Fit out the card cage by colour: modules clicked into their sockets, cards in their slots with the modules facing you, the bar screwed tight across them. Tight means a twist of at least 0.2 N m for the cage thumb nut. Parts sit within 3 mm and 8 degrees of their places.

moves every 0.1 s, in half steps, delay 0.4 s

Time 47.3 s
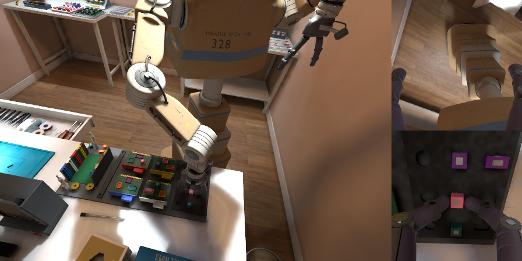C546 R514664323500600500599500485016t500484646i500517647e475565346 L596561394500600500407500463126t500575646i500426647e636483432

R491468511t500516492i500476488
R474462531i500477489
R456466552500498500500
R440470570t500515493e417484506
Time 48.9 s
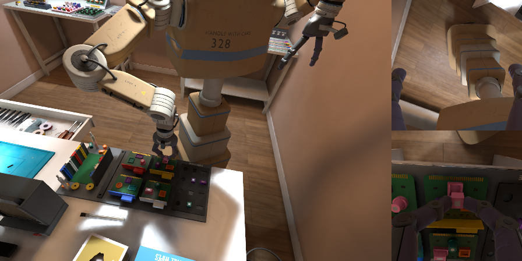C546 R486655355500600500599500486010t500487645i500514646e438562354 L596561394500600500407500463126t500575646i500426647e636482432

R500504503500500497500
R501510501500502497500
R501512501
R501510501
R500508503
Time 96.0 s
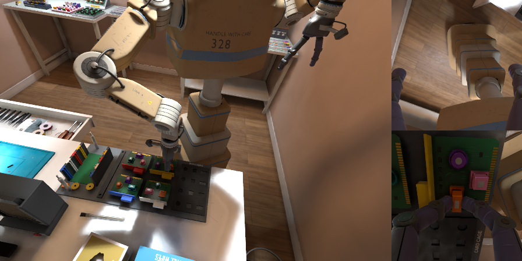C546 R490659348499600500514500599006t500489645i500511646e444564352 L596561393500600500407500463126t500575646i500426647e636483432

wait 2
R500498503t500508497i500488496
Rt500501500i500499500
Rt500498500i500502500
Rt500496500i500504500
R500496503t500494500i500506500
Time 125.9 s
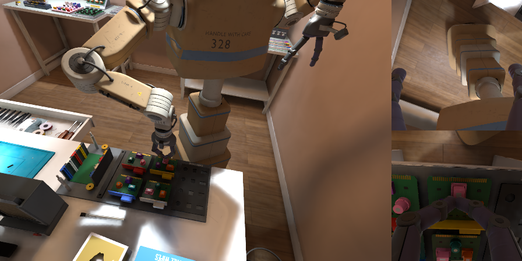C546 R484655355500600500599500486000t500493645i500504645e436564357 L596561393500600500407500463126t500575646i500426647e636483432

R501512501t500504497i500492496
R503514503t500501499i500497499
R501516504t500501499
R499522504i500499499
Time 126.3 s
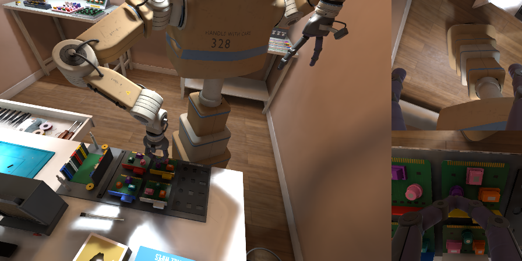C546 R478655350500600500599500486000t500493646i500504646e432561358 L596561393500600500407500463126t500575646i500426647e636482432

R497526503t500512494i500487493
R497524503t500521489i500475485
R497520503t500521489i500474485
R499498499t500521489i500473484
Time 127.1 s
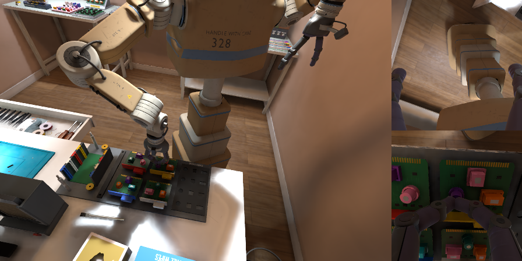C546 R478658350500600500599500486000t500492644i500503643e432562359 L596561394500600500407500463126t500575646i500426647e636483432

R500498506t500524487i500468479
R500490506t500525486i500467478
R499482504i500467477
R500478503
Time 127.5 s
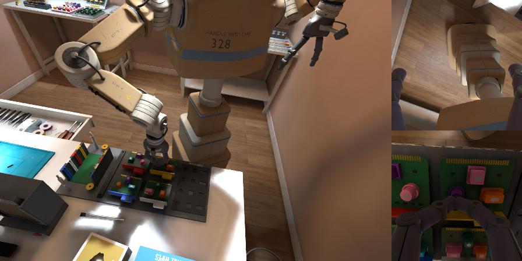C546 R478658349500600500599500486000t500493645i500503644e432562358 L596561393500600500407500463126t500575646i500426647e636483432

R501480504t500525485i500466476
R503488503
hold
hold
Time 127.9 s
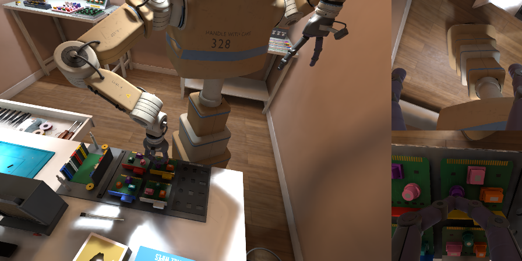C546 R478657350500600500599500486000t500493645i500503645e432561359 L596561393500600500407500463126t500575646i500426647e636483432

R480496505
R460496508500502500500t500522487i500470480
R442496512500504500500t500516491i500478487
R436498512500504500500t500509495i500487493
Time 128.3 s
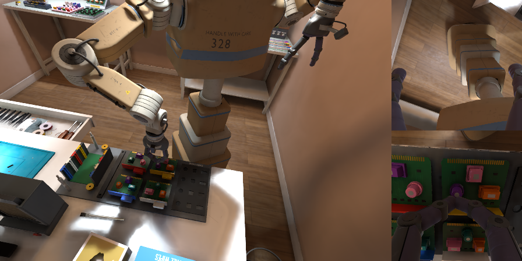C546 R478654350500600500599500486000t500493645i500503645e431560358 L596561394500600500407500463126t500575646i500426647e636483432

R445502512t500502498i500497498
R460506508500502500500t500500499i500500499
R480510505i500500499
R493512504i500499500
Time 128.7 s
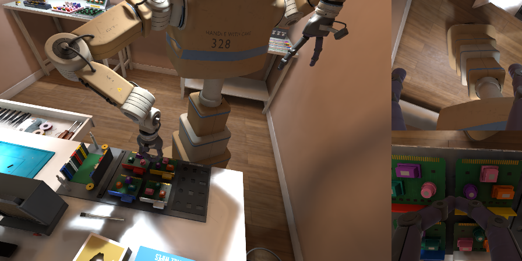C546 R471654351500600500599500485000t500493645i500503645e426558362 L596561394500600500407500463126t500575646i500426647e636483432

R500516503
R500518503
R500520503
R499524501t500512495i500487494
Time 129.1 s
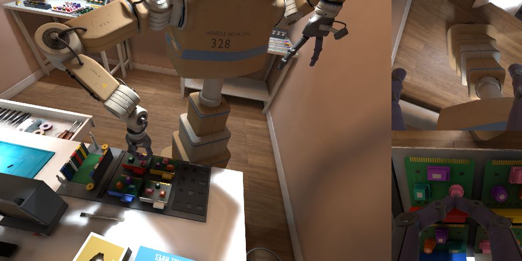C546 R462655352500600500599500483000t500491645i500504645e420556367 L596561394500600500407500463126t500575646i500426647e636483432

R497522503t500521489i500475485
R497518503t500526486i500469479
R500498503i500469480
R500478503
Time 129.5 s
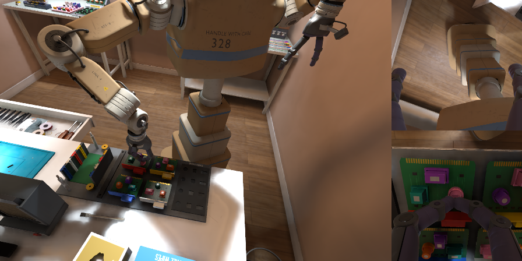C546 R462658352501600500599499483000t500490645i500503643e420557367 L596561394500600500407500463126t500575646i500426647e636482432

R499470507t500524487
R493472515t500525486i500468479
R483484534
R473494546i500467478
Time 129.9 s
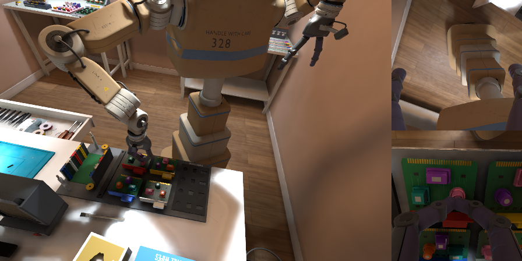C546 R462658352500600500599500483000t500492644i500502642e420557367 L596562394500600500407500463126t500575646i500426647e636483432

R478502538
R489508520
R497512508t500522487i500471480
R500514503t500516491i500479487
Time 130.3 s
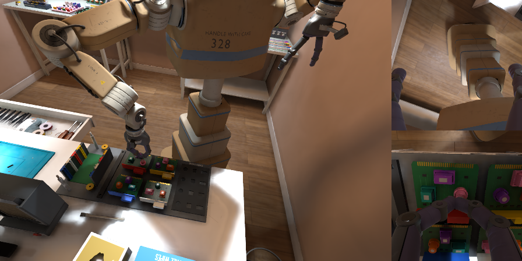C546 R460654355500600500599500483000t500493645i500502644e417554370 L596561394500600500407500463126t500575646i500426647e636483432

R501514501t500509495i500488494
R501516504t500502498i500498499
R501520504t500500499i500501500
R501526504t500505498i500494498
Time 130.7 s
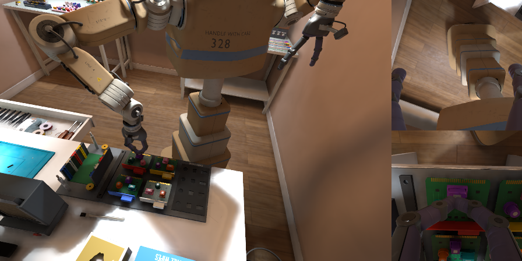C546 R457656360500600500599500483000t500492645i500502644e415553373 L596561394500600500407500463126t500575646i500426647e636483432

Rt500515494i500480490
R500500500500500500500t500523488i500468479
Rt500524488i500468479
R500500500i500468478
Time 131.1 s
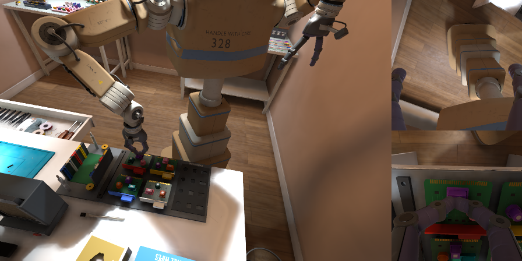C546 R457658360500600500599500483000t500491644i500503644e415554372 L596561394500600500407500463126t500575646i500426647e636483432

hold
R500502503t500523487
Ri500467478
R500496503
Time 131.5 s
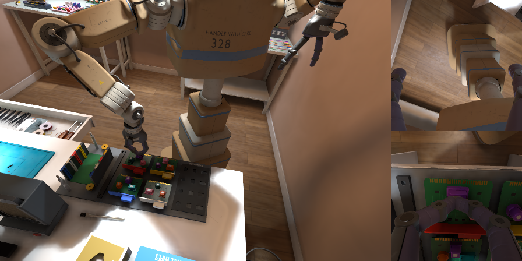C546 R456658360499600500599501483000t500493643i500503644e416554372 L596562393500600500407500463126t500575646i500426647e636483432

R500488503t500517491i500475485
R500482503t500523486i500468477
R503478503i500467477
R503482503t500524486
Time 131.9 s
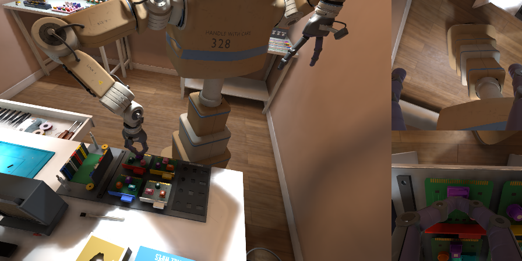C546 R456658360499600500599501483000t500494644i500503644e415554372 L596561394500600500407500463126t500575646i500426647e636483432

hold
hold
hold
Rt500518490i500475484
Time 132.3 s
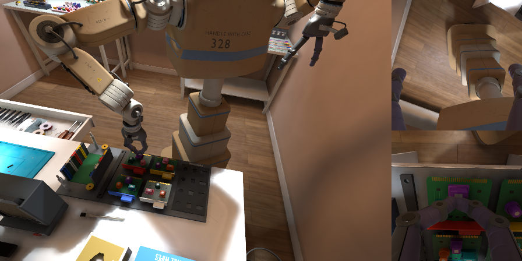C546 R456655360500600500599500483000t500493644i500503644e415553373 L596561393500600500407500463126t500575646i500426647e636483432

R497496500t500511494i500483491
R485496490t500504498i500493497
R472498477t500500499i500499500
R469502474t500500499i500500501
R473506479t500501499i500499500
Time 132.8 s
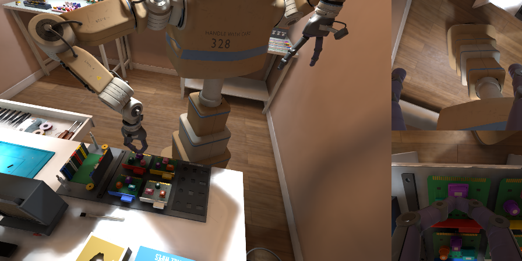C546 R456654360500600500599500483000t500493644i500503645e415552373 L596561393500600500407500463126t500575646i500426647e636483432

R485510490i500499499
R496514499
R500516503500500500500
R500516503
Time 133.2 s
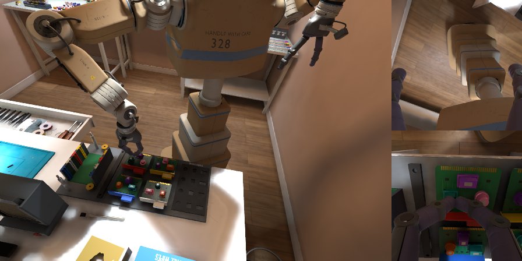C546 R452655356500600500599500483000t500490645i500504646e413551374 L596561394500600500407500463126t500575646i500426647e636483432

R499520504
R499526504t500512495i500485494
Rt500522489i500473484
R499518504t500525487i500468480
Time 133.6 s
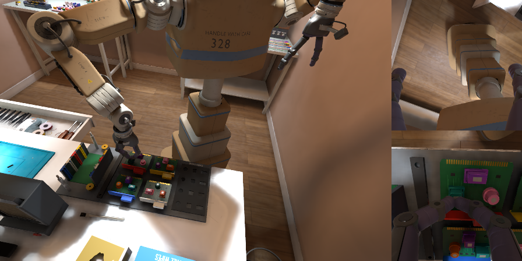C546 R450658354500600500599500483000t500490645i500504644e414552374 L596561394500600500407500463126t500575646i500426647e636483432

R500500503t500525487
R501484504
R501474504i500468479
R501468504t500524486
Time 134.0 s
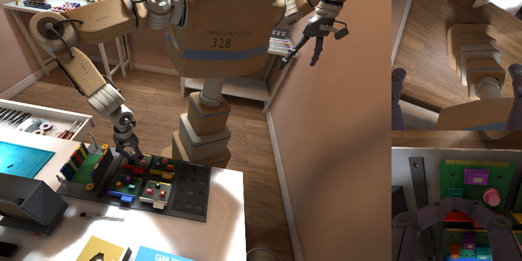C546 R450658354500600500599500483000t500491644i500503643e414552374 L596561394500600500407500463126t500575646i500426647e636483432

R501478504
Rt500525486i500467477
hold
hold
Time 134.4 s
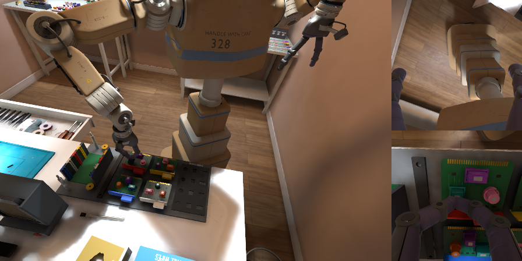C546 R449656354500600500599500483000t500493644i500503644e413551374 L595561393500600500407500463126t500575646i500426647e636483432

R504496484
R507496465t500519489i500474484
R509498444t500512494i500482491
R511500431500500500500t500506497i500492496
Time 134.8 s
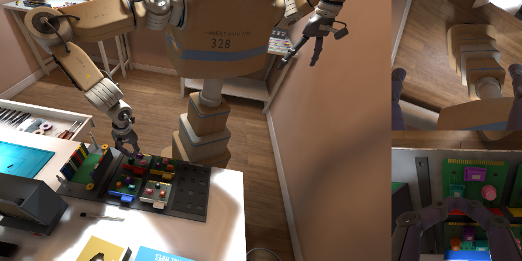C546 R449654355500600500599500483000t500493645i500503644e413550375 L596561394500600500407500463126t500575646i500426647e636483432

R512498429t500500499i500499500
R510500436t500500499i500499500
R508502451i500499500
R505506468
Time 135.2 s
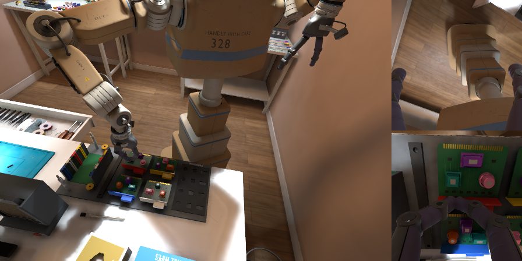C546 R450654348500600500599500483000t500493645i500503645e415552372 L596561394500600500407500463126t500575646i500426647e636483432

R503510483
R501512496
R500514503
R501516504
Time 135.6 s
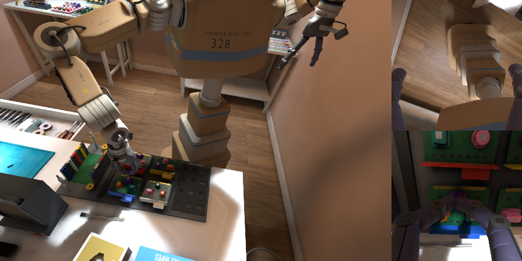C546 R452655334500600501599500483000t500490645i500504646e421555366 L596561393500600500407500463126t500575646i500426647e636483432

R500520503500500500500e510506493
R499526504t500512495i500487494
R499524504t500522489i500475485
R499518504t500527486i500469479
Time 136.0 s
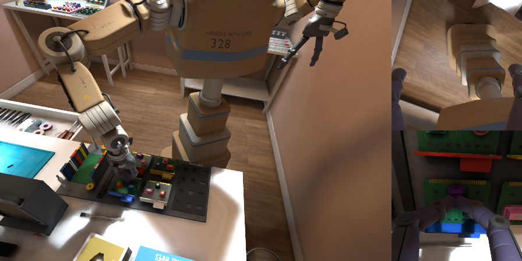C546 R452657332500600501599500483000t500490645i500504645e423557364 L596561394500600500407500463126t500575646i500426647e636483432

R499500504
R500480503
R497472500i500469479
R492472497i500468479
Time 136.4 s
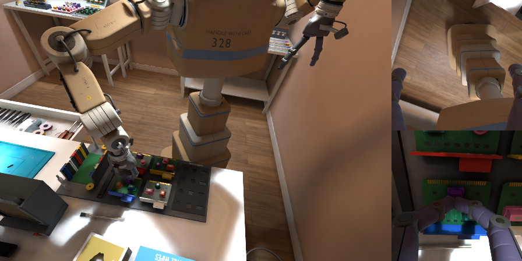C546 R453658331500600500599500483000t500490644i500502643e424557364 L596561394500600500407500463126t500575646i500426647e636483432

R475482483t500525486i500468478
R463492471i500467478
R468502476
R483508489t500525485
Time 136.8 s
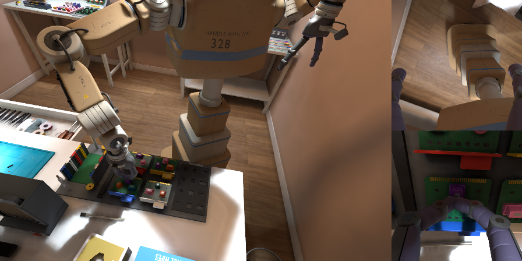C546 R452657331500600501599500483000t500493645i500503644e423556364 L596562393500600500407500463126t500575646i500426647e636483432

R496512499t500522487i500470480
R500512503t500516491i500479487
R500514503t500509495i500488494
R501516501t500502498i500498499
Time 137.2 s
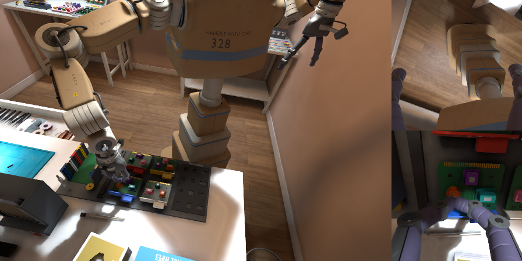C546 R447654327501600501599500483000t500493645i500503644e422555364 L596561394500600500407500463126t500575646i500426647e636483432

R501520501t500506497i500494498
R501524501t500516492i500481490
R500522503t500525486i500470480
R500518503t500526486
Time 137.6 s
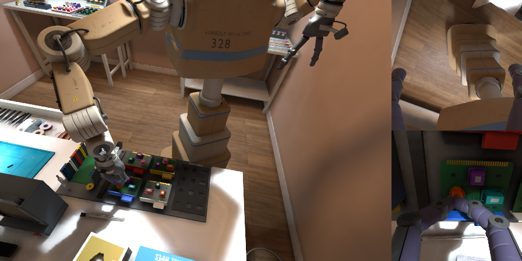C546 R445658326500600501599500483000t500492645i500502644e423556364 L596561394500600500407500463126t500575646i500426647e636483432

R499500499i500469480
hold
hold
Rt500525486
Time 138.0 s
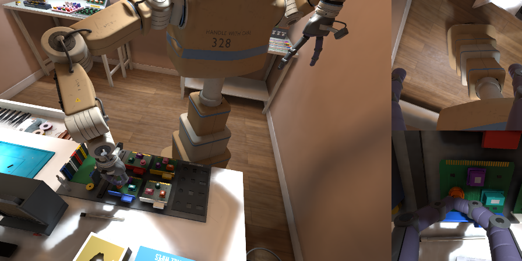C546 R445658326500600500599500483000t500491644i500501643e424557363 L596561394500600500407500463126t500575646i500426647e636483432

Rt500526486i500468479
R500498503
R500490503
R501482504i500467478
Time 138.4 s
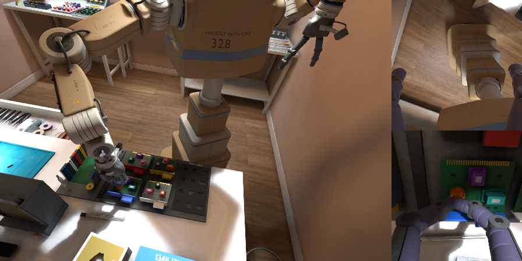C546 R445658325500600501599500483000t500492645i500502643e424557363 L596562393500600500407500463126t500575646i500426647e636483432

R503478503i500467477
R503478503
Rt500526484
R500494503
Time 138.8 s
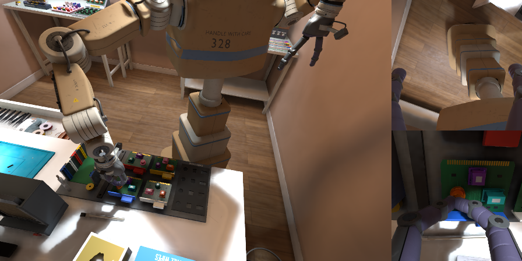C546 R445658325500600501599500483000t500493645i500502644e424556364 L596561393500600500407500463126t500575646i500426647e636483432

hold
R504496501
R517496500t500523486i500470480
R533496499t500516490i500479487
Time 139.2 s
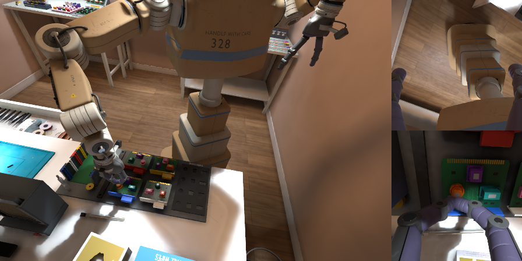C546 R445654325500600500599500483000t500492646i500502645e423555364 L596561394500600500407500463126t500575646i500426647e636483432

R547496496500498500500t500510495i500488494
R554496495t500503498i500498499
R547500496499498501500t500501499i500501500
R533506499t500501499
R518510502
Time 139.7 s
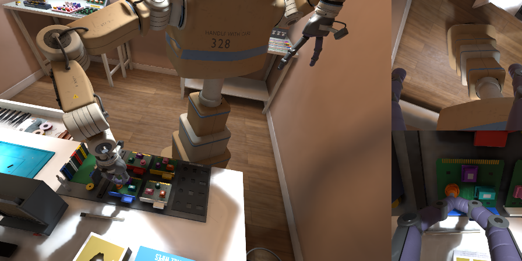C546 R447654325500600501599500483000t500492646i500502645e424555363 L596561394500600500407500463126t500575646i500426647e636483432

R507512501
R500514503
R500516503
R503520503t500505497i500493497
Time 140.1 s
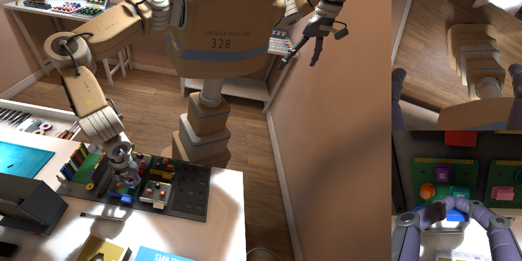C546 R457655323500600500599500484000t500490646i500504645e429558360 L596561393500600500407500463126t500575646i500426647e636482432

R503526503t500516492i500479488
R503526503t500524486i500468478
R503520503t500524487i500468478
R506504503
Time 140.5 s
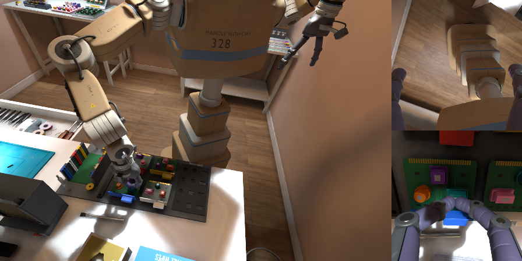C546 R458657323500600500599500484000t500491645i500504645e430559359 L596561394500600500407500463126t500575646i500426647e636482432

R506488503500498497500i500468479
R504474501t500524488
R499468504
R500476506
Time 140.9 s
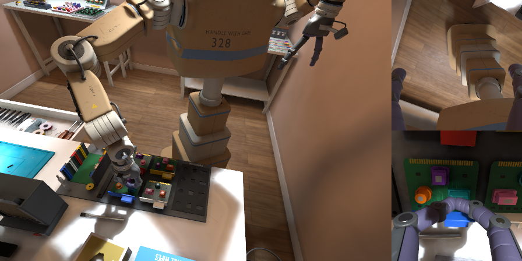C546 R457658323499600500599501484000t500493643i500503643e431560359 L596561394500600500407500463126t500575646i500426647e636483432

Rt500524486i500466477
hold
Rt500524486
R501496501t500523486i500467477
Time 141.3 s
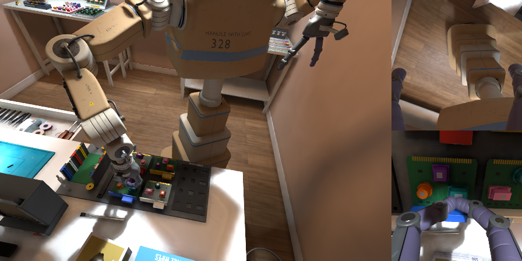C546 R458655323500600500599500485000t500493644i500503645e429558359 L596561393500600500407500463126t500575646i500426647e636483432

R500496492t500511492i500481487
R499496476t500489499i500509499
R496500462500502500500t500473501i500529502
R495502455t500473502i500532503
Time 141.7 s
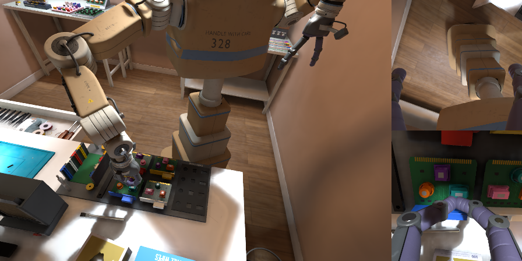C546 R458654323500600500599500485000t500493645i500503645e429558359 L596561393500600500407500463126t500575646i500426647e636482432

R496508462t500482502
R496510473t500494500i500511500
R499506487i500503500
Rt500501500
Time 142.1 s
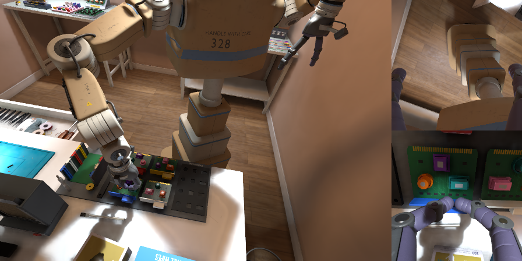C546 R457654320500600500599500485000t500488643i500505643e432558357 L596561394500600500407500463126t500575646i500426647e636482432

Ri500499500
hold
Rt500501500
Ri500499500
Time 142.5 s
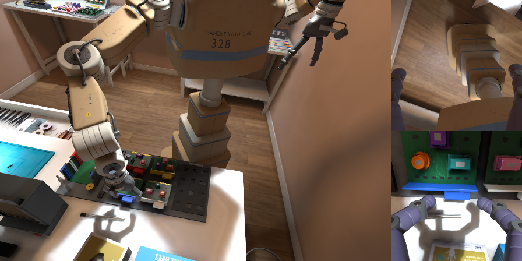C546 R456656312500600501599500484052t500465646i500534647e437560354 L596561393500600500407500463126t500575646i500426647e636482432

R500496503t500501500
Ri500499500
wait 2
R500512503
R500526503
R501530504
R501522504
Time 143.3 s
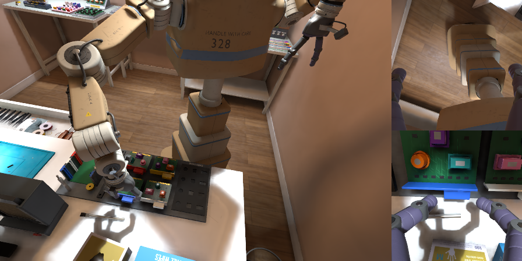C546 R456656312500600500599500484049t500467646i500533647e437560354 L596561393500600500407500463126t500575646i500426647e636482432

R501510504
hold
hold
hold
